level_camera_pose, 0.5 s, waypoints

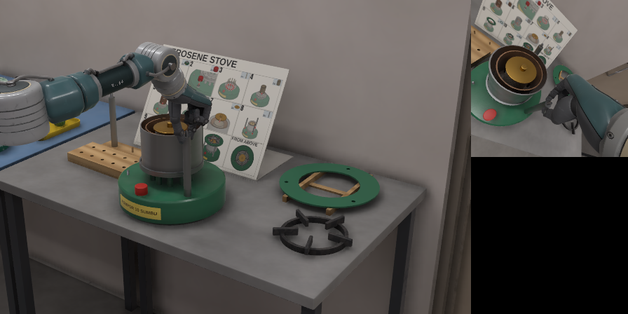R -103 625 1531, 0 100 -1, 60 1 80, 5, tips 15 32 124, 16 60 125, 7 44 65, -10 41 57, -21 40 52. Base. Camera 840, 0 40 91, 100 -1 0
R474656633500600499560501580005t500500500i500500500m500500500r500500500l500500500 B500500500

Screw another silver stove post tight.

R474656633500600499560501580012t498495500i502505500m500501501r500501501l500500501
